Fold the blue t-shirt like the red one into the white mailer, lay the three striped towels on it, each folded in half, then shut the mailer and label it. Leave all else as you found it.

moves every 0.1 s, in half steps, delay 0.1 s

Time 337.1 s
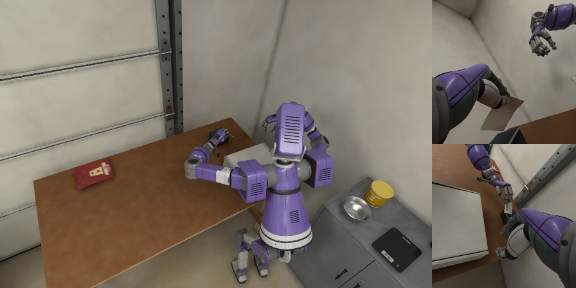C545 R611785578500600500401500514030t515524624i521569625m504569625r488570622e686775541 L542803580555550567469587461000t515459624i521447626m505447624r488449621e486773475

L531462475500510500500
L529462475500508500500
L525470479500508500500
L517478487502506500500
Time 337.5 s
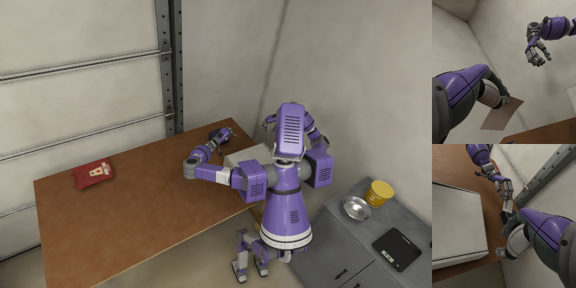C545 R611785578500600500401500514030t515524624i521569625m504569625r488570622e686775541 L549795575558550564466586463000t515459624i521447626m505447624r488449621e485769472

L510488492
hold
hold
hold
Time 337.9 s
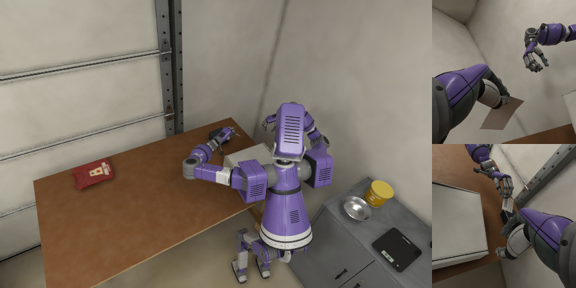C545 R611785578500600500401500514030t515524624i521569625m504569625r488570622e686775541 L550793574559550563465587464000t515459624i521447626m505447624r488449621e484769472

B496498500
B485494500
B470489501
B457484501
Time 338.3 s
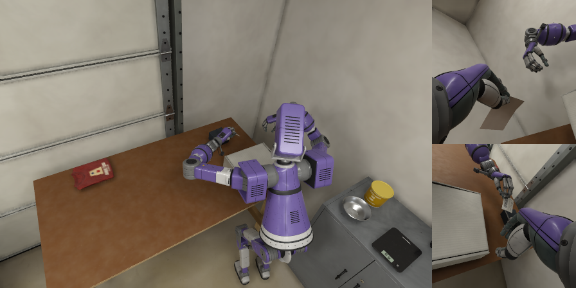C545 R613785576500600500401500514030t515524624i521569625m504569625r488570622e689775536 L552794571560550563466587464000t515459624i521447626m505447624r488449621e488769467

B449480501
B446479500
B451481500
B460485500
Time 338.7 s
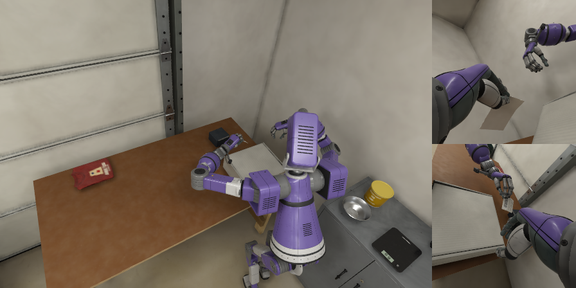C545 R627785557500600500401500514030t515524624i521569625m504569625r488570622e703775518 L566793552559550563465587464000t515459624i521447626m505447624r488449621e502769449

B474490500
hold
hold
hold
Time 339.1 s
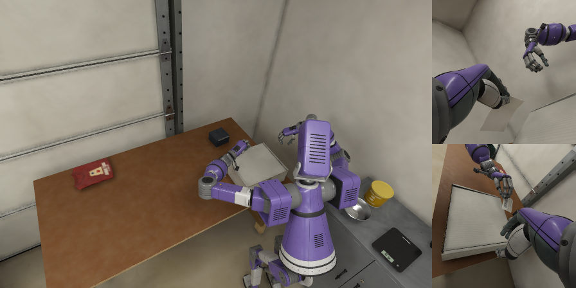C545 R633784549500600501401499514030t515524624i521569625m504569625r488570622e707775512 L572793544559550564465587465000t515459624i521447626m505447624r488449621e506769443

L500502502
hold
hold
hold
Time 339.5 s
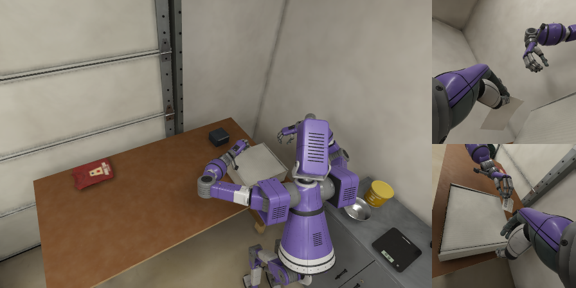C545 R632785550500600500401500514030t515524624i521569625m504569625r488570622e707775513 L572793545559550563465587464000t515459624i521447626m505447624r488449621e506769443

L500502500
L508500492t503491497m499501499r500502499
L519500483t503492498i500508497
L531502471t503493498i500507497
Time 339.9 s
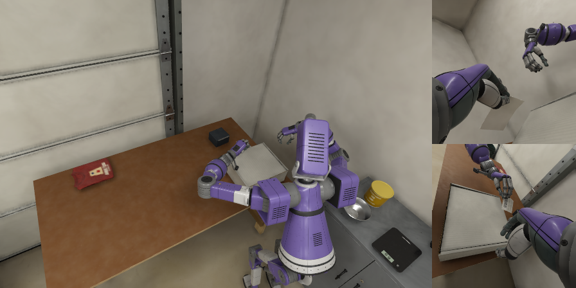C545 R632785550500600500401500514030t515524624i521569625m504569625r488570622e707775512 L573793544559550563466587464000t516459624i521447626m504447624r488449621e506770442

L540504464t502493498m500499500
L546504460m500499501
L546506458t501494498i499506498m501500500r500501500
L544508458498500500500
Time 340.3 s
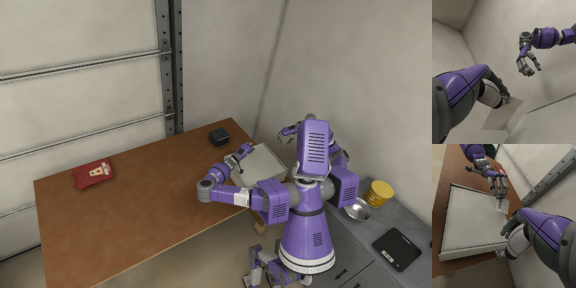C545 R632785550500600500401500514030t515524624i521569625m504569625r488570622e707775512 L581794537559550563465587464000t516459624i521447625m504447624r487450621e506774438

L544510460
L542516462
R498500500m500501500 L540522462e507532484
R486504497498500500500 L529520469e507526486
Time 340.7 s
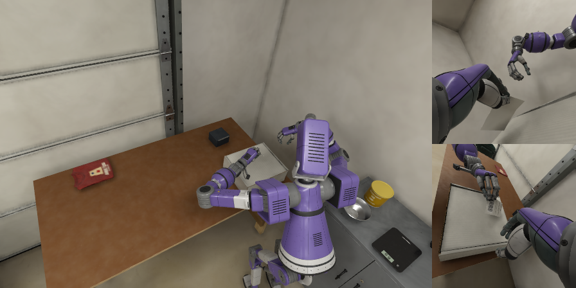C545 R632785550500600500401500514030t515524624i521569625m504569625r488570622e707775513 L590797528559550563466586463000t516459624i521447626m505447624r487449621e507781434

R472508495t500499500i500501500r500501500 L521518479e506520490
R454512490496500500500 L511520486
R442518488494500502500m500501500 L500522490
R436518487492500502500 L494524492498500502500
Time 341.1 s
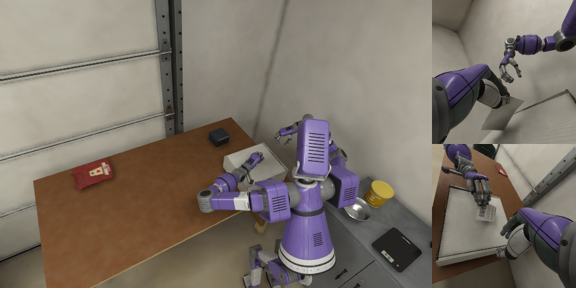C545 R625787548500600498401500514031t515524624i521570625m504570625r488571622e701776515 L594801524559550563466586463000t516459624i521447626m505447624r487450621e508784432

R434518487492500502500t500499500i500501500r500501500 L492522490496500504500
R433518485494500502500 L491524488494500504500
R437520485494500502500m500501500 L491522488494500504500
R437524483494500500500t500499500 L491522488496500506500t500495498
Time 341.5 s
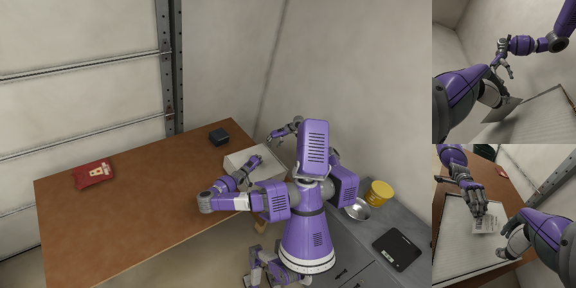C545 R612791545499600492401500514033t515523624i521571625m504571625r488571622e691779517 L592806522558553562464585461000t516459624i521447626m505447624r487450621e507783430

R441526484i500501500r500501500 L492520490496500506500
R443532482 L492520490496500504500
R445536482500500502500t500499500 L494516492496500504500
R445538480 L496514494
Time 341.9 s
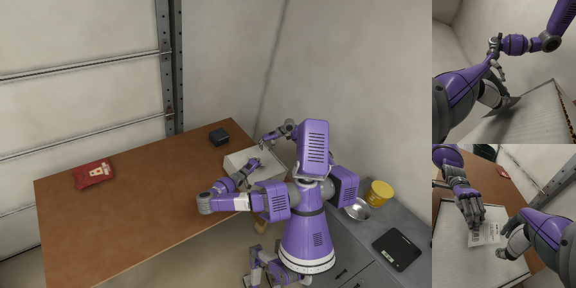C545 R599796542499600490401501514034t515522624i521572625m504572625r488572622e683782518 L590810519556557560461582458000t515460624i521448625m505447624r487450621e506782428

R447536480 L498512496498502502500
R457530484 L498510496498502502500
R468520489 L498506498498500502500
R484510493
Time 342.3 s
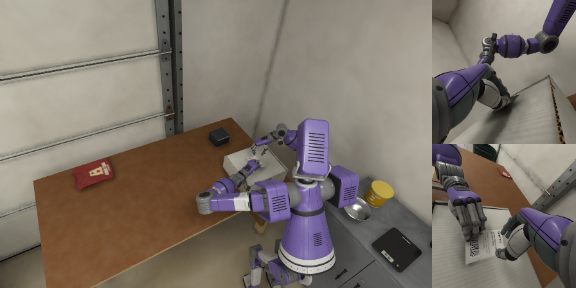C545 R589803538499599490401500514035t515522624i521572625m504572625r488572622e676785517 L590813518555559559459581457000t515460624i521448625m505447624r487450621e506782428

R496504498
hold
hold
hold
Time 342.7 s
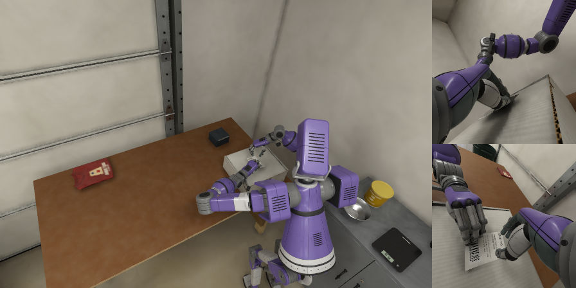C545 R588804537498599490401500514035t515522624i521572625m504572625r488572622e676786517 L590813518555559559459580457000t515460624i521448625m505447624r487450621e506782428

hold
R500508498
R500518496
R500528496
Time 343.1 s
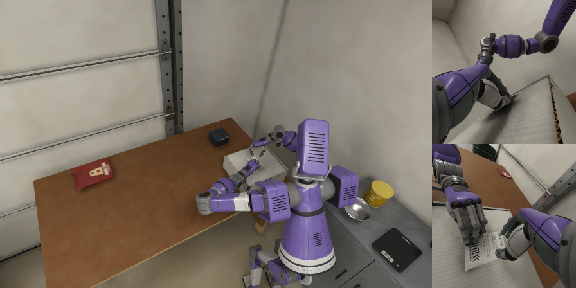C545 R588805537498599490401500514035t515522624i521572625m504572625r488572622e677787517 L589813518555559559459580457000t515460624i521448625m505447624r487450621e506782428

R498532498 Lt500495499i500504498
R498530498 Lt500498499i500501499
R498526498 Lt500501500i500499500m500499500r500499500
R498520498 Lt500502500i500499500m500498500r500498500
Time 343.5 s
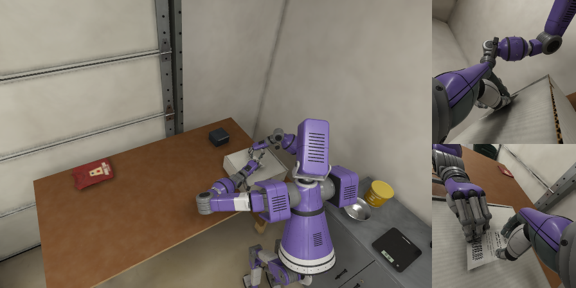C545 R588811536498599490401500514035t515522624i521572625m504572625r488572622e677790515 L589813518555559559459580457000t515460624i521447625m505447624r487450621e506782428

R498518500 Lt500501500m500499500r500499500
R500514500 Lt500501500i500499500m500499500r500499500
R500512500 Lt500503500i500497500m500498500r500497500
R500510500
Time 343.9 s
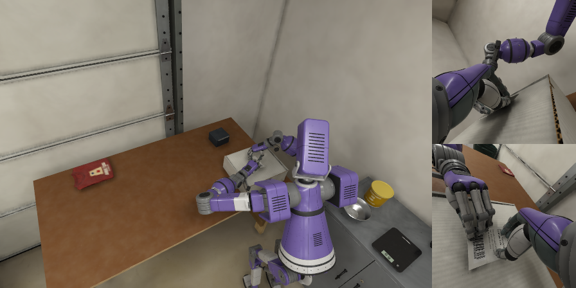C545 R587815536498599490401500514035t515522624i521572625m504572625r488572622e677791515 L589813518555559559459580457000t515461624i521446625m505446624r487448621e506782428

R500508500 Lt500503500
Rm500501500 Lt501502500
hold
hold
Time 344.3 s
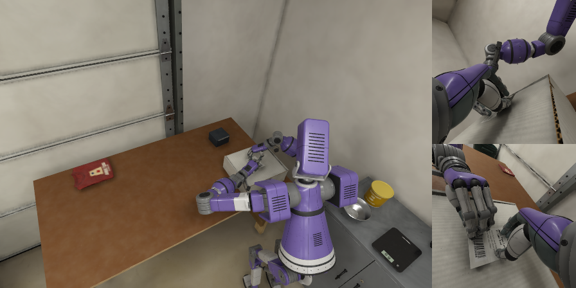C545 R587816536498599490401500514035t515522624i521572625m504571625r488572622e677791514 L589813518555559559459580457007t515466624i521444625m505444624r487445621e506782428

Rm499502501 L498500496t501501499i500499500m500499500r500499500
L496500492t501502499i500496500m500497500r500496500
L491498486t501502500i500495500m500496501r500493500
L487496481t501503500i500495500m500495501r500493500
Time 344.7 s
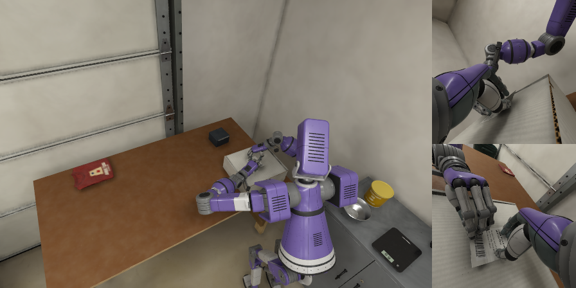C545 R587816536498599490401499514035t515522624i521572625m504572625r488572622e677791514 L589813517555559559459581457011t515468624i521442625m505442624r487443621e506781427

L481496475t501504500r500495500
L479496473t500505500i500497500m499496500r500496500
L475492471t500502500
L471488469i500497500m500496500r500497500
